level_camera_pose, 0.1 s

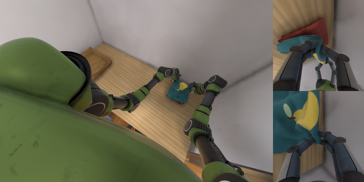R 486 720 410, -2 78 63, 40 -57 71, 0, tips 0 -12 144, 12 6 146, -12 3 146. L 369 720 477, 50 87 -3, 74 -41 54, 2, tips 0 11 144, 12 -8 146, -12 -8 146. Base. Camera 859, 0 89 45, 100 0 0
R622680352498578563540443571000t500500500i500500500m500500500 L592680369550587497574459554002t500500500i500500500m500500500 B500500500

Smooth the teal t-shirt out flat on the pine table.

R622680353500578562541443572000t500520489i500481490m500483491 L593680369549587498574460553000t500479489i500517492m500516492
